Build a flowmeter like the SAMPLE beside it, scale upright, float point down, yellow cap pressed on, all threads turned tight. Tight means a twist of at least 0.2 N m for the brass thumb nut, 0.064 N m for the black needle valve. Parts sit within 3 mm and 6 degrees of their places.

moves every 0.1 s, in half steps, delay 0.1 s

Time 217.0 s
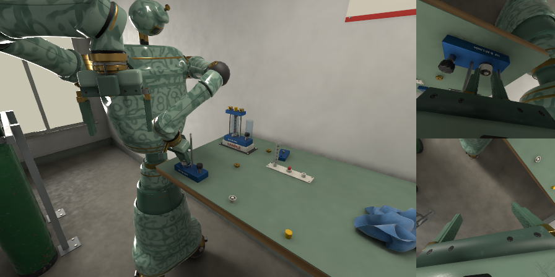C523 R451538353500600500598500518110e381483370 L476602433526589538418500557025e510515449

R499498502
L501500503
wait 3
L504500505498500499500
L508500513497500498500
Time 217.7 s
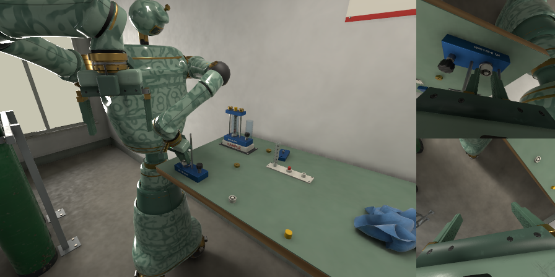C523 R451538353500600500598500518110e381483370 L477602433526589538418500557025e511515449

R501498503 L508502513496500495500
L508502510496500495500
L503504507
L501506503
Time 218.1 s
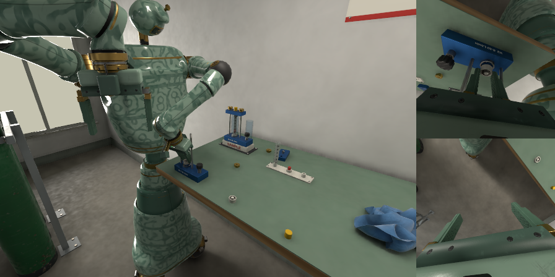C523 R451538353500600500598500518110e381483370 L478603435529589535418504557025e512514450

L500508500
L500508500
L499508502
L499508502
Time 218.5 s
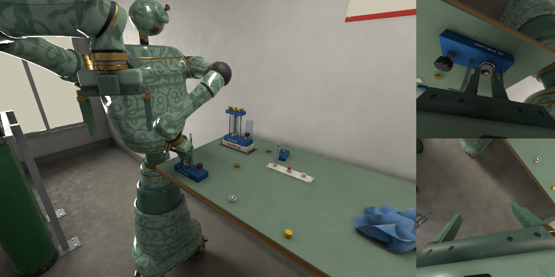C523 R451538353500600500598500518110e381483370 L479604435529589535418504557025e512515450

hold
hold
hold
L500500500500500500510
L500500500500500500506
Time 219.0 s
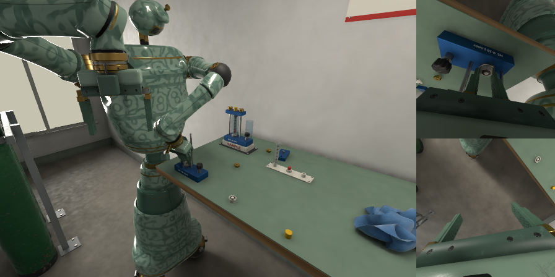C523 R451538353500600500598500518110e381483370 L478606435529589535418504557025e512516450

hold
hold
L498490499
L495474497
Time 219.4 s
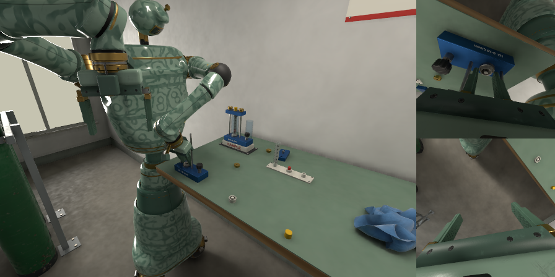C523 R451538353500600500598500518110e381483370 L478606435529589535418504557031e512516450

L493464493
L494462491
L494470494
hold
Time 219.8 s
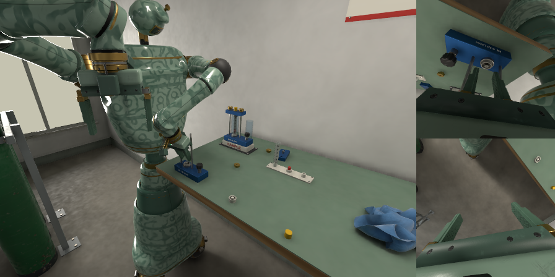C523 R451538353500600500598500518110e381483370 L477599434529589535418504557031e511511450

hold
hold
L498498496498496503500
L487498479493484517500
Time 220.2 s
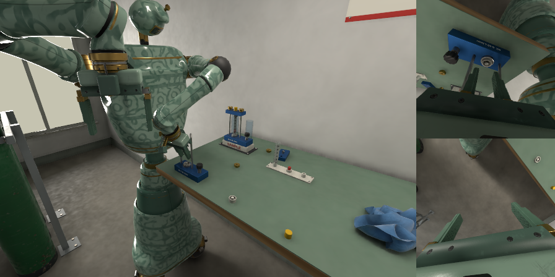C523 R451538353500600500598500518110e381483370 L477597433529589535418504557031e511510450

L479492449485462536500e545508523
L479482421479446549500e559506535
L489472408475444548500e559508537
L498474431479458534500e545506530
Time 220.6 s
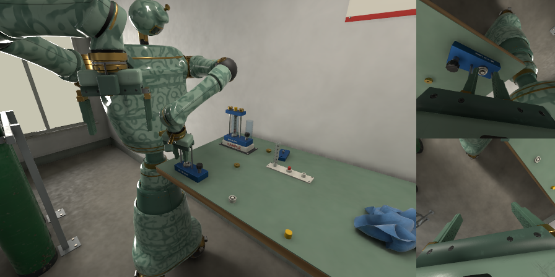C523 R451538353500600500598500518110e381482370 L473595423498596529407488535031e520512454

L501486467490480518500
hold
L500498500
hold
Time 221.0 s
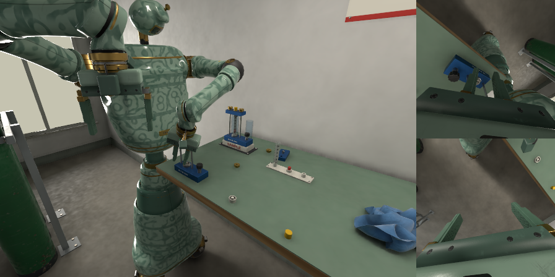C523 R451538353500600500598500518110e381482370 L473592414478596518405475519031e525513458

hold
hold
L503500499498498499500
L525498495499494497500
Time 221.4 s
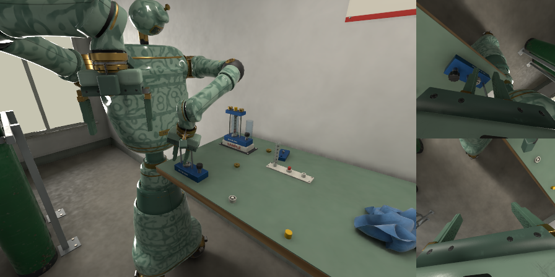C523 R451538353500600500598500518110e381482370 L473592414478596518405475519031e525513458

L567492490500484493500
L613484487498472489500
L655478491497462483500e560474557
L691470503496454481500e570474576
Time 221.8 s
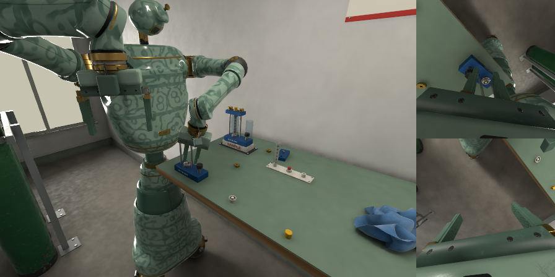C523 R451538353500600500598500518110e381482370 L488590412481597514402480508031e531510463

L713460520496446481500e571472589
L719452544496442481500e566468600
L712450565498442482500e556472603
L692452581498444484500e545476605
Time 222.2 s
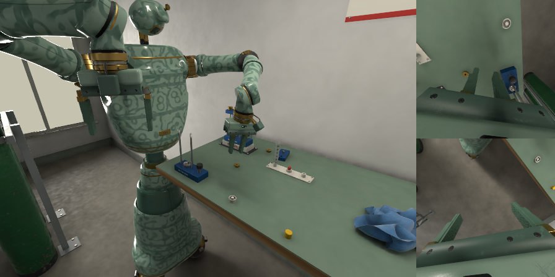C523 R451538353500600500598500518110e381482370 L533581416491599505405493469031e546504482

L661458587499448487500e533484597
L627464583498458489500
L588474569497468493500
L550486543499480497500
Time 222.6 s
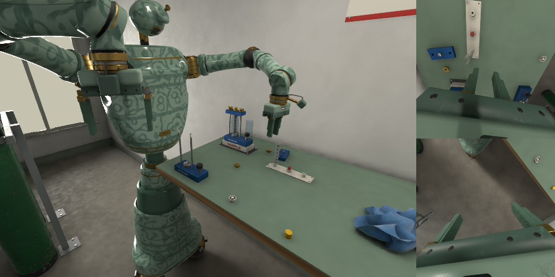C523 R451538353500600500598500518110e381483370 L569572435499600500424499435031e554500503

L521494519
hold
L498500499501500498500
hold
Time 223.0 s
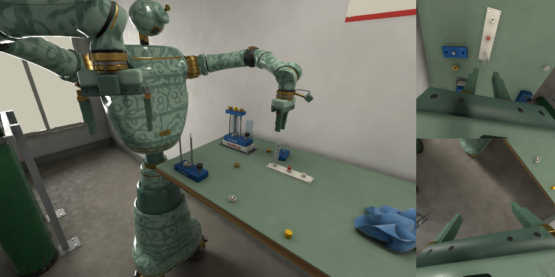C523 R451538353500600500598500518110e381483370 L576570441499600500430499429031e555500509

L499500502500500500506
L499512502
L497526501500500500505
L497534501
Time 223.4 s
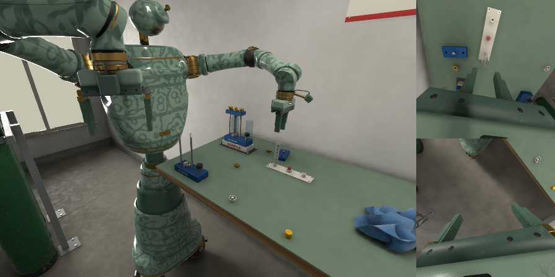C523 R451538353500600500598500518110e381483370 L576571441500600500430500428037e555500508

L500534500
L499532502501500498500
L499526502
L497516501
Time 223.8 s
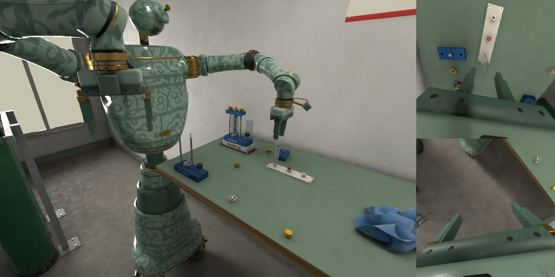C523 R451538353500600500598500518110e381483370 L576579441500600500430500428042e556504507

hold
L500500500
hold
L499500502500500500497
L502510501498500499500
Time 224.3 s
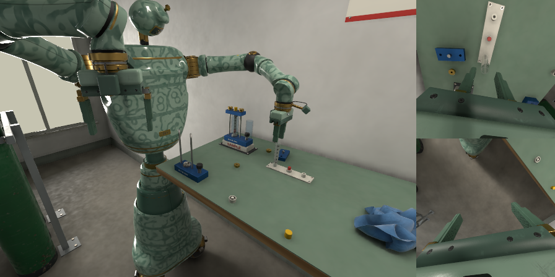C523 R451538353500600500598500518110e381483370 L576581441501600501430501429042e556505507

L503524502499500497495
L503532502
L502532501498500499494
L500522500
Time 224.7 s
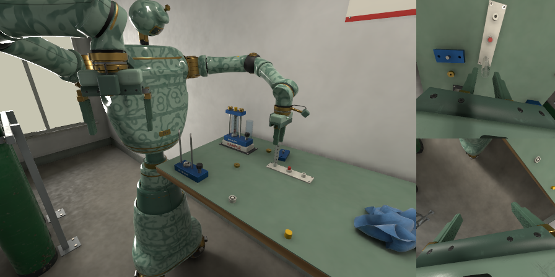C523 R451538353500600500598500518110e381483370 L577586441502600500430501429034e556508506

L499508502500500500488
L499502502
L499500502500500500495
L499486502
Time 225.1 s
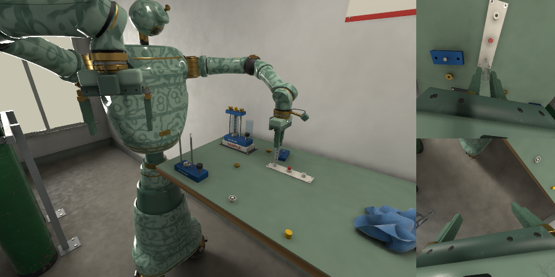C523 R451538353500600500598500518110e381483370 L577589441502600500430501429019e556509506

L500466500
L498454499
L494452501
L474458502
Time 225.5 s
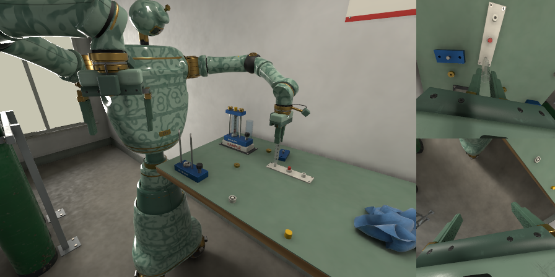C523 R451538353500600500598500518110e381483370 L577583441502600500430501428019e556506507

L446462505
L412464508
L386462515
L372466518
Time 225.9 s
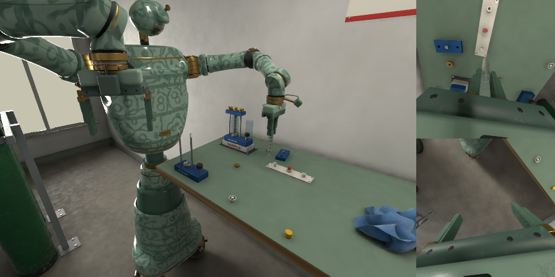C523 R451538353500600500598500518110e381483370 L565574442502600499430501428019e556501511

L370472518502498504500
L370480518
L368484517
L367490514e490484457
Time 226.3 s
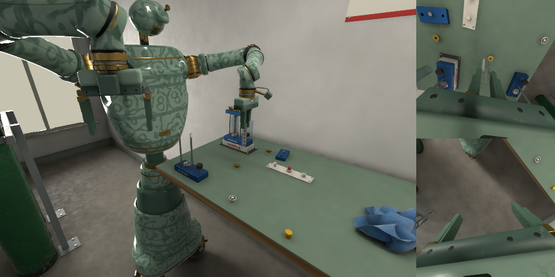C523 R451538353500600500598500518110e381483370 L537568445502600500431501428019e556497513

L366496509e486490438
L366502502502498501500
L367508493
L371516476
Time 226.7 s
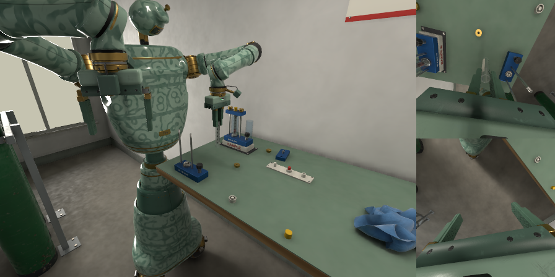C523 R451538353500600500598500518110e381483370 L508567447502600500431501427019e553495500

L378524463499500504500
L399526456
L426526453501500503500
L459526468
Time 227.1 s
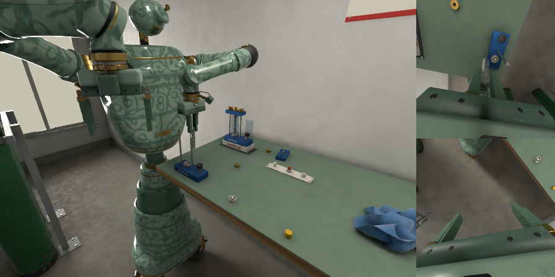C523 R451538353500600500598500518110e381483370 L483572439501600500431501427019e542500476

L483526489
L496518499
hold
hold
